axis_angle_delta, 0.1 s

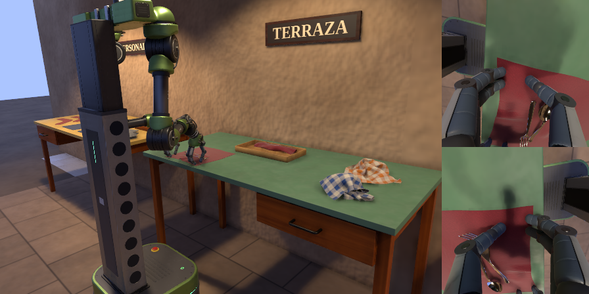R 340 -86 817, 0 1 -100, -100 6 0, 32, tips 0 -25 145, 12 24 146, -12 24 146. L 340 147 817, 0 0 -100, 99 14 0, 32, tips 0 25 146, 12 -24 147, -12 -24 146. Base. Camera -742 -1417 1355, 67 70 -26, 72 -70 -4

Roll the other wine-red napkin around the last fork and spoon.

right position: -0.1 0.0 -0.3; rotation: 0.90 -0.16 -0.42 0.1; gripper: 3.3; thumb: 0.0 -0.1 0.0; index: 0.0 0.0 0.0; middle: 0.0 0.1 0.0
left position: 0.0 0.0 -0.2; gripper: 3.3; thumb: 0.0 0.0 0.0; index: 0.0 -0.1 0.0; middle: 0.0 0.0 0.0
base: 0.0 0.0 0.0
